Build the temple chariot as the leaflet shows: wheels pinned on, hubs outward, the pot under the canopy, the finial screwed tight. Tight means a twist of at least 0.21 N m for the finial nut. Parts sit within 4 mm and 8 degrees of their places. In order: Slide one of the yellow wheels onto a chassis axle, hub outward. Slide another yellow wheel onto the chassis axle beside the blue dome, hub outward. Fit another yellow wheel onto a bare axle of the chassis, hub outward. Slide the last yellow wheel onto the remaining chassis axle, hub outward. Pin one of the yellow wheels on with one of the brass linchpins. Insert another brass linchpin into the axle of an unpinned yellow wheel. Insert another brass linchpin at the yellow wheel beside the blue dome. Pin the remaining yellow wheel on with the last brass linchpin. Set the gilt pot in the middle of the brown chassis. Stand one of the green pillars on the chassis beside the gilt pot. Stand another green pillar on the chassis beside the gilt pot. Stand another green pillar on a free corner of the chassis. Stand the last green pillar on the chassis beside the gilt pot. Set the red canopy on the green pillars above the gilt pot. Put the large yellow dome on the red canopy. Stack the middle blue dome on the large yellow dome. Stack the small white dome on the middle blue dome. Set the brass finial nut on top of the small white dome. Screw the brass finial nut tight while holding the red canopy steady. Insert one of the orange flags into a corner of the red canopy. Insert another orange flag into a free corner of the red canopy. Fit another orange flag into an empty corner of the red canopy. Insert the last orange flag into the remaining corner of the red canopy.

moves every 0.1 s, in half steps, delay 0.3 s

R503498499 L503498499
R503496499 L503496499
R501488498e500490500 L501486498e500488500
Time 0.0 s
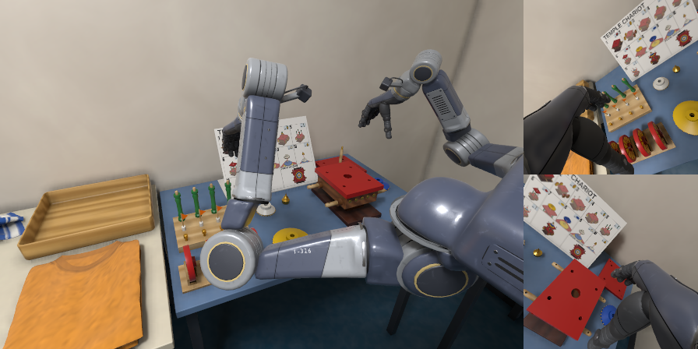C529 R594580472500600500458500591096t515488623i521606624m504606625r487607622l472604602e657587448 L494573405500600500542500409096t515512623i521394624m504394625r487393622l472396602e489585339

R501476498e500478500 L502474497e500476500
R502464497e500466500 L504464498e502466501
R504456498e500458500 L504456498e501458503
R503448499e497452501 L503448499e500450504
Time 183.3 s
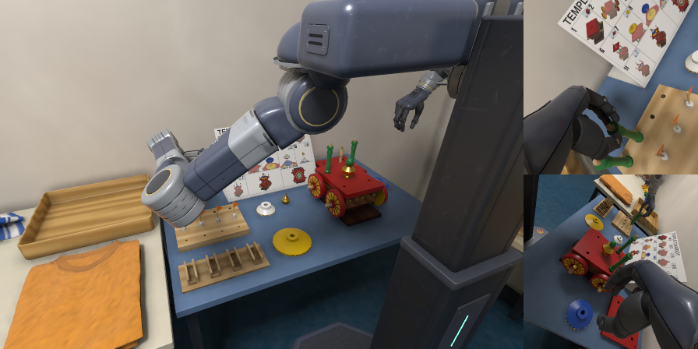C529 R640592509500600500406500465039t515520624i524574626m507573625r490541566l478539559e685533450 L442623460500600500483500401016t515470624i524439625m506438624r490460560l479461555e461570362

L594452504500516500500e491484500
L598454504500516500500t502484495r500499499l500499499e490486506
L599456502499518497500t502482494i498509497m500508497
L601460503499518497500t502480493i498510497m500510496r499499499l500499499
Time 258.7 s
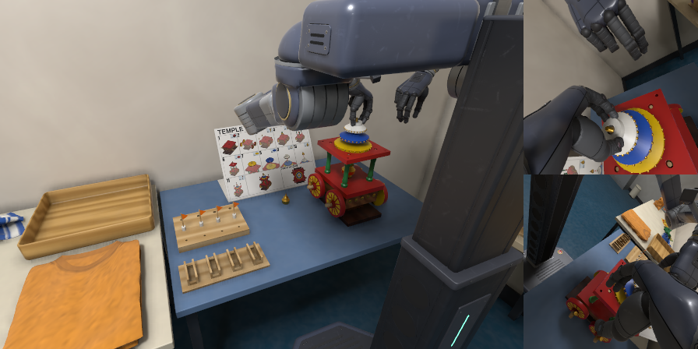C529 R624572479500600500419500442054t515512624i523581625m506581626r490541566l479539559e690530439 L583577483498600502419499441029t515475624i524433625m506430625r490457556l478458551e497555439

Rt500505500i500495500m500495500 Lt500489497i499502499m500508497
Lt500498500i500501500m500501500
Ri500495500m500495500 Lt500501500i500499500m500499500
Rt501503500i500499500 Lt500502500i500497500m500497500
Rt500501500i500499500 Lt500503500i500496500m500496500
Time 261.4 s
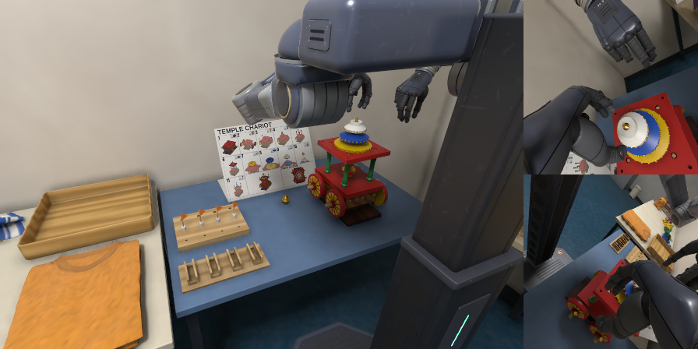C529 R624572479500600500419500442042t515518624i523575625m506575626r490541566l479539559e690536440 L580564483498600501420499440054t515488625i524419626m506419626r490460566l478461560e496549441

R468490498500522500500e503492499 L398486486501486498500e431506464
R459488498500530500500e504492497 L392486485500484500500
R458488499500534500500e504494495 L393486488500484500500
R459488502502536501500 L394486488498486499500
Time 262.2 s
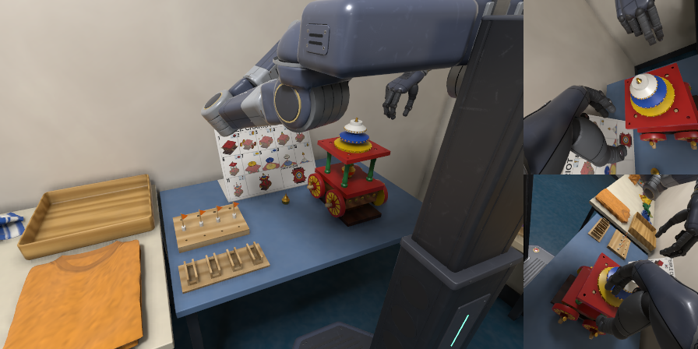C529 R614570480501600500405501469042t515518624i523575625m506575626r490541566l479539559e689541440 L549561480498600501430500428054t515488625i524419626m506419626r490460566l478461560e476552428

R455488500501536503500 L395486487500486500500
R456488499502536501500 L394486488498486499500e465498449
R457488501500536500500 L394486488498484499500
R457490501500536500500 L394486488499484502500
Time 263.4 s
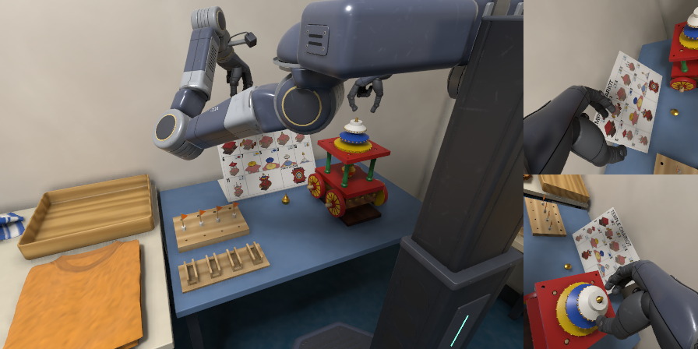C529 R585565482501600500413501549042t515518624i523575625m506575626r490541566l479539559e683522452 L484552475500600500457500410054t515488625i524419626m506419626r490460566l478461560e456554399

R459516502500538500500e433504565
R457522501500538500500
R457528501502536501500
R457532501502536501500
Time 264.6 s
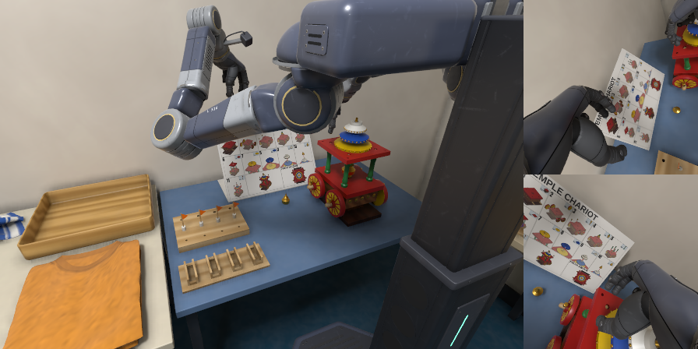C529 R557582484500600500474500597042t515518624i523575625m506575626r490541566l479539559e635519484 L482552475500600500458500409054t515488625i524419626m506419626r490460566l478461560e456554398

R459574502502536501500e418554495 Le498494495
R459586502502534501500e421562488
R460592500500534500500e425566481
R460592500500536500500e428566474
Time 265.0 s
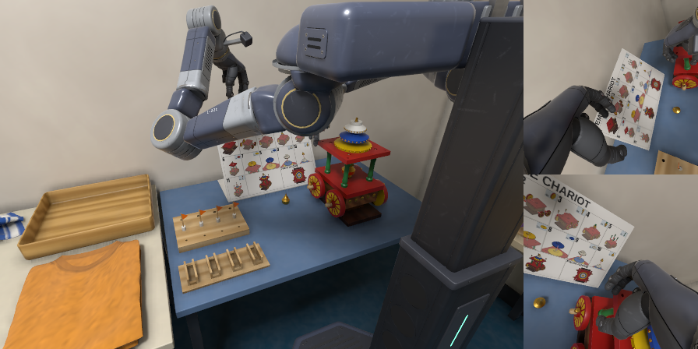C529 R546595485500600500505500600042t515518624i523575625m506575626r490541566l479539559e616526485 L482552475500600500458500409054t515488625i524419626m506419626r490460566l478461560e456554398

R462594501502536501500e430566466
R459592502501534503500e432568458
R461590503501534503500e438570450
R463588502502532501500e433564441
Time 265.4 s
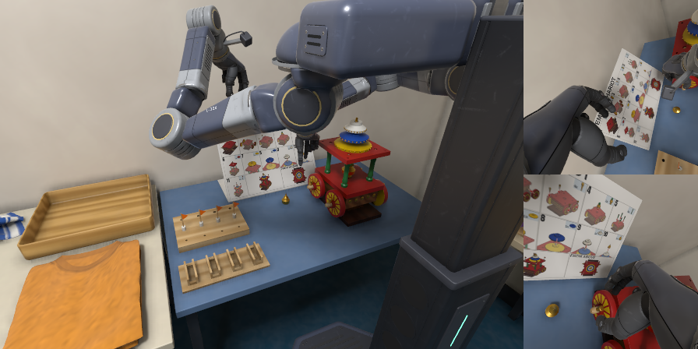C529 R537615485501600500532500595042t515518624i523575625m506575626r490541566l479539559e599540481 L482552475500600500458500409054t515488625i524419626m506419626r490460566l478461560e456553398

R470574501502528501500e440548442
R478554500501520503500e450532451
R488530501499512502500
hold
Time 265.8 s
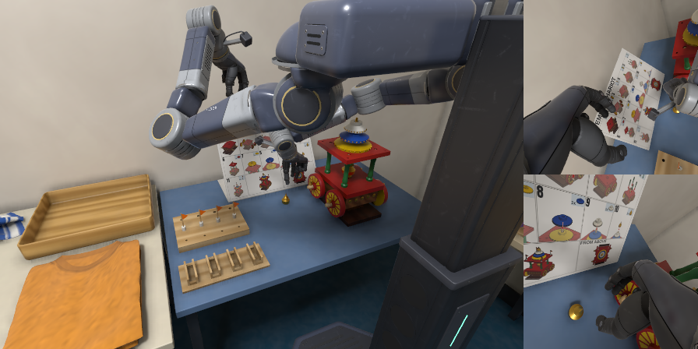C529 R528636486501600500555499583042t515518624i523575625m506575626r490541566l479539559e584555470 L482552475500600500458500409054t515488625i524419626m506419626r490460566l478461560e456553398

hold
R503498499502500501500
hold
hold
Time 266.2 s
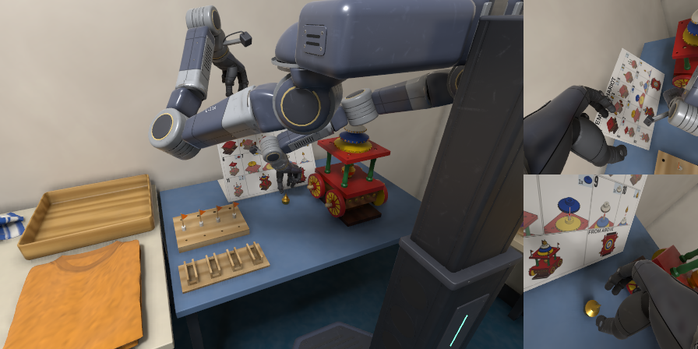C529 R524644486501600500564500577042t515518624i523575625m506575626r490541566l479539559e577559463 L482552475500600500458500409054t515488625i524419626m506419626r490460566l478461560e456553398

hold
hold
R504498500 L505498498
hold
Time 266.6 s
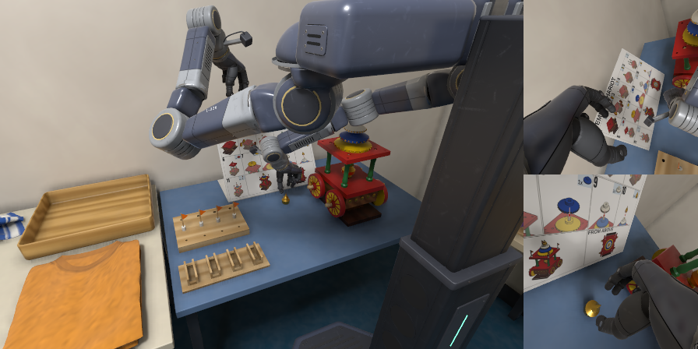C529 R524644486500600501564499577042t515518624i523575625m506575626r490541566l479539559e577559463 L482552475500600500458500409054t515488625i524419626m506419626r490460566l478461560e456553398

hold
hold
R502520501
R500542500
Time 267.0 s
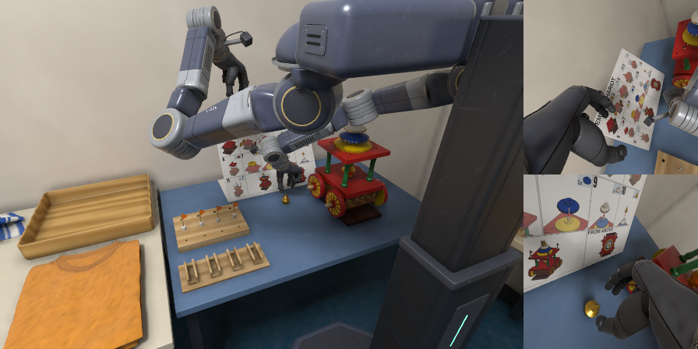C529 R524644486500600501564499577042t515518624i523575625m506575626r490541566l479539559e577559463 L482552475500600500458500409054t515488625i524419626m506419626r490460566l478461560e456553398

R501550498
R503546499
R503538499
R503530499
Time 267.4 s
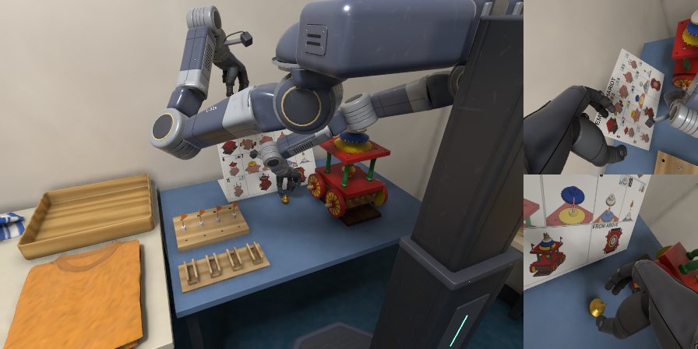C529 R524650487500600500564499577042t515518624i523575625m506575626r490541566l479539559e576562460 L482552475500600500458500409054t515488625i524419626m506419626r490460566l478461560e456553398

R503514499
hold
R503498499
hold
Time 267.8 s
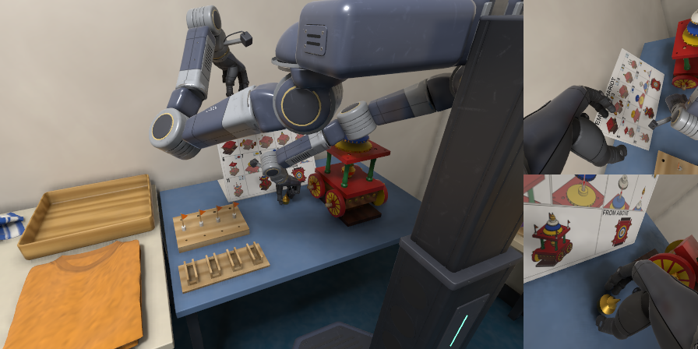C529 R524658487501600500564499577042t515518624i523575625m506575626r490541566l479539559e572566454 L482552475500600500458500409054t515488625i524419626m506419626r490460566l478461560e456553398

Rt500504500i500496500m500495500
Rt500505500i500495500
Rt500505500m500495500
Rt500504500i500495500m500494500
Rt500504500i500495500m500495500
Rt500504500i500495500m500494500
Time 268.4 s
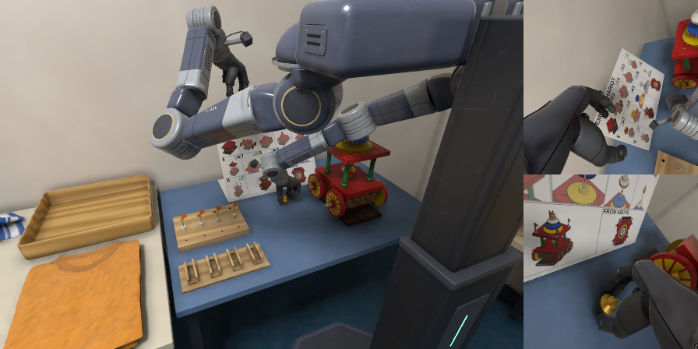C529 R524658487500600501564499577036t515521624i523572625m506571626r490541566l479539559e572567453 L482552475500600500458500409054t515488625i524419626m506419626r490460566l478461560e456553398

Rt500499500i500495500m500499500
Rt500499500i500495500
Rt500503499i500499500m500497499
Rt501510498i500499499m500495498r500500499
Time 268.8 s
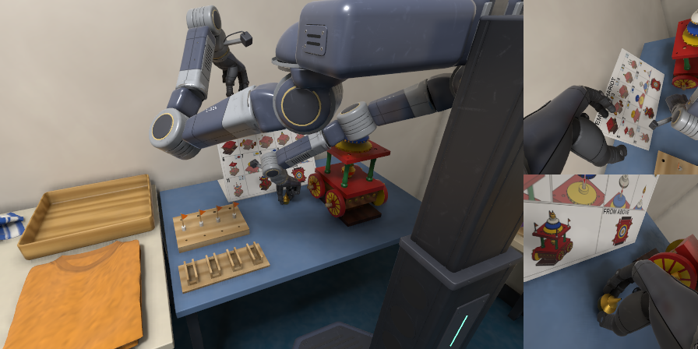C529 R524658487500600501564499577027t515524625i523566625m506566626r490541566l479539559e572567453 L482552475500600500458500409054t515488625i524419626m506419626r490460566l478461560e456553398

Rt501513497i500498499m500494498r500500497l500500497
hold
R504494497i499496499r500500497l501500497
R505474498499498502500t500510498m500494498r500500497l501501498
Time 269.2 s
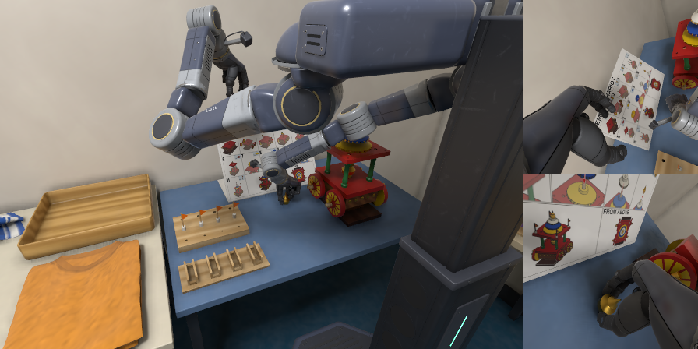C529 R524658487500600501564499577026t515524624i524564625m506565626r490541565l479539559e572567453 L482552475500600500458500409054t515488625i524419626m506419626r490460566l478461560e456553398

R508448497l501501498
R517426497500494500500t500511498r500500497l500500498e537460560
R526412497500488500500i500495499m500493498l500500498e547452568
R534402499498484499500t501513497m500492497r500501497l500500498e559450567
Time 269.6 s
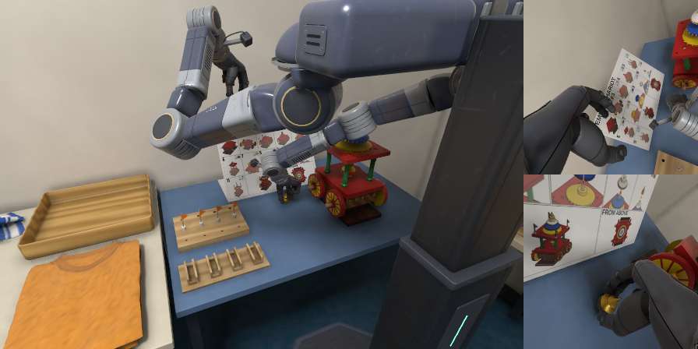C529 R524656487500600500563500577025t516525624i524565625m506565626r490541562l479540556e574566456 L482552475500600500458500409054t515488625i524419626m506419626r490460566l478461560e456553398

R537398498498482499500t501514497l500501498e556448559
R537396498500482500500i499495498e550446549
R537396498501484498500r499501498l500501499e550446540
R535396497498484499500l500501499e546442534
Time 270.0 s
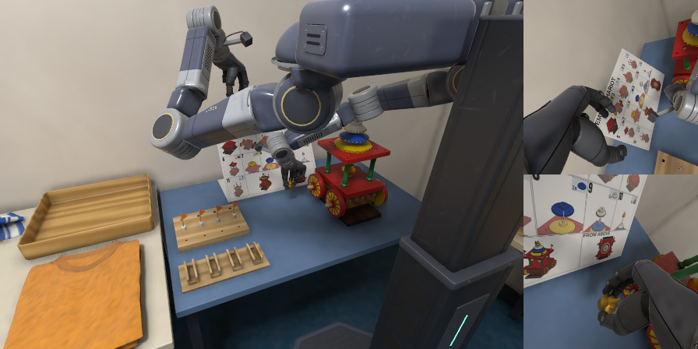C529 R529638486499600500557500582025t515525624i524564625m506565626r490541559l479540553e585556470 L482552475500600500458500409054t515488625i524419626m506419626r490460566l478461560e456553398

R535398497498482499500
R541400498500480500500
R550402498500476500500e563440522
R559408498498470499500e578438518
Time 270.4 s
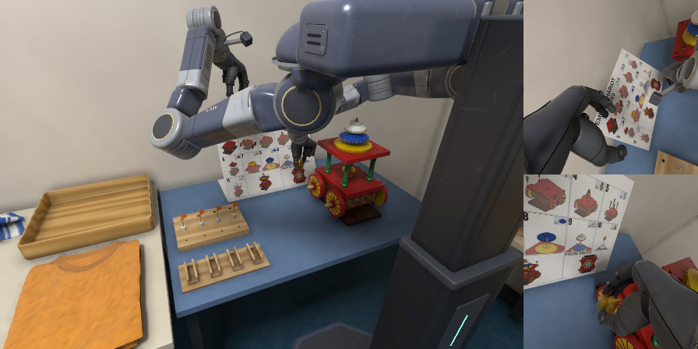C529 R536615486499600500546500589024t515526624i524564625m507565626r490542556l478541551e597544480 L482552475500600500458500409054t515488625i524419626m506419626r490460566l478461560e456553398

R566414497498466499500e590444511 Le501496503
R571422497500466500500e601446503
R573426496500464500500e606452492 L504500497
R573426496500462500500e619454480
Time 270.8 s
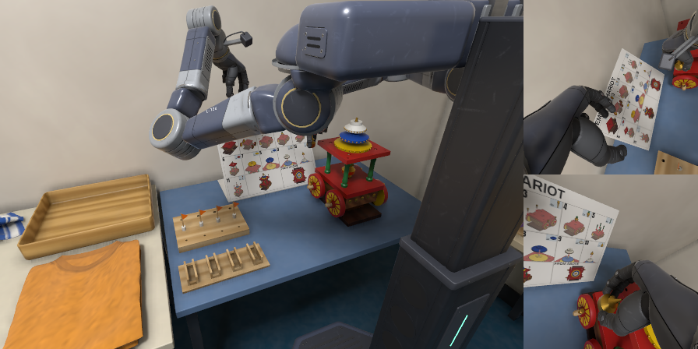C529 R547594486500600500528500596024t515526624i524564625m507565626r490542556l478542551e612531485 L482552475500600500458500409054t515488625i524419626m506419626r490460566l478461560e456553398

R573426496500464500500e620460468
R573428496498464499500e623468453
R571432497500464500500
R566454497500464500500
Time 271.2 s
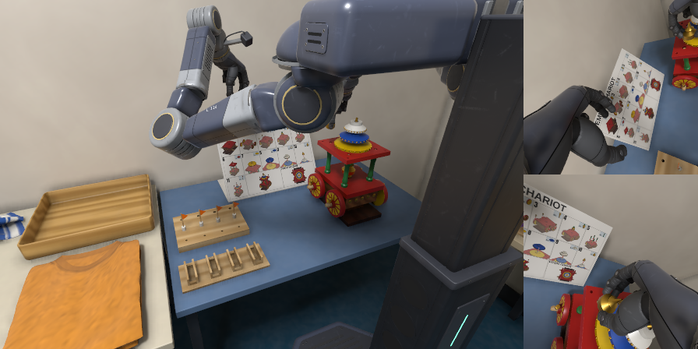C529 R562577485499600500501500600024t515526624i524564625m507565626r490542556l478542551e636519484 L483552475500600500458500409054t515488625i524419626m506419626r490460566l478461560e456553398

R560480496500468500500
R539510497500480500500
R519528498500492500500
R504522500
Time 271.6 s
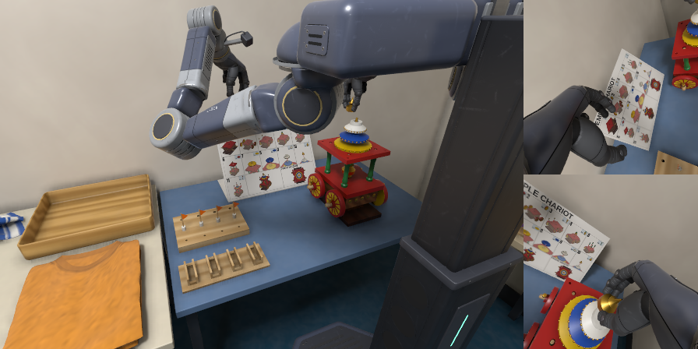C529 R577563485500600500473500596024t515526624i524564625m507565626r490542556l478542551e663516472 L483552475500600500458500409054t515488625i524419626m506419626r490460566l478461560e456553398

R500508500
hold
hold
Rt502514497r500501500
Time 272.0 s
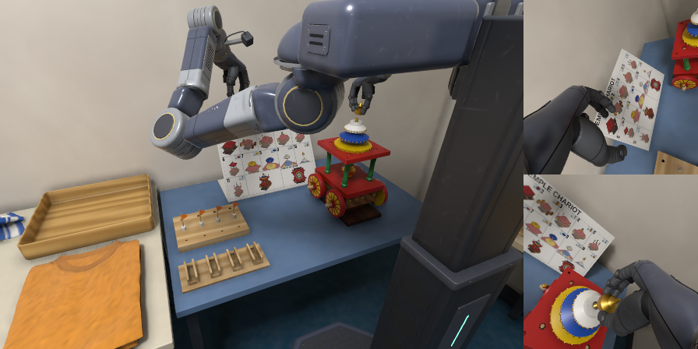C529 R583567485499600500464500593024t515526624i524564625m507565626r490542556l478542551e672522465 L483552475500600500458500409054t515488625i524419626m506419626r490460566l478461560e456553398

R499502497501500498500
R496504498
R496506498500500496500
R496506498
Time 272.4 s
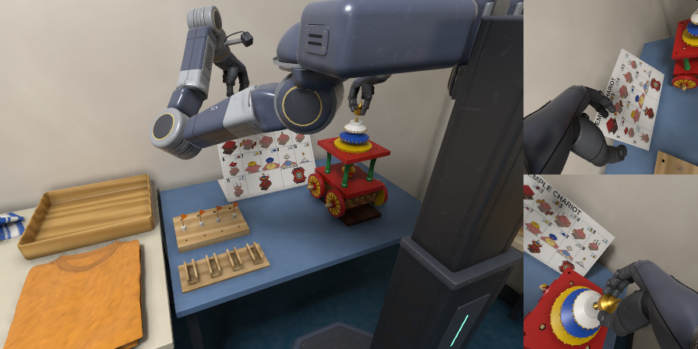C529 R583567485499600500465500594024t515526624i524564625m507565626r490542556l478542551e672522465 L483552475500600500458500409054t515488625i524419626m506419626r490460566l478461560e456553398

R498506499
R501506498
R502506496
R502506496
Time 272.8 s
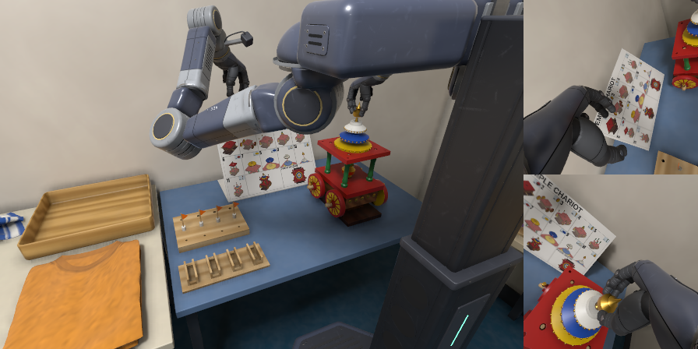C529 R582569485502600500464500593024t516526625i524564625m507565626r490543556l478542551e669521467 L483552475500600500458500409054t515488625i524419626m506419626r490460566l478461560e456553398

R501504498
R501504498
hold
R501502498
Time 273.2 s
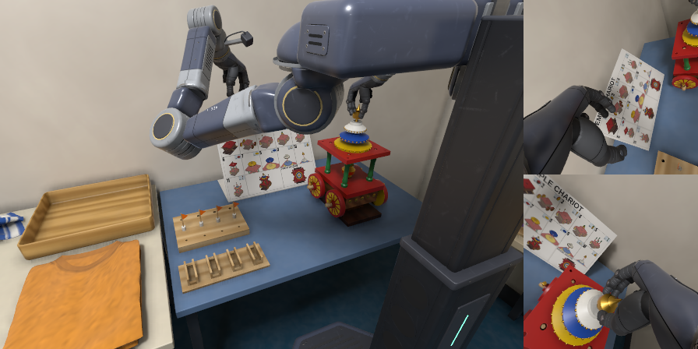C529 R582570485502600500464500593024t516526625i524564625m507565626r490543556l478542551e669522467 L483552475500600500458500409054t515488625i524419626m506419626r490460566l478461560e456553398

R501504498e500496500
R501504498
R501504498
R501504498
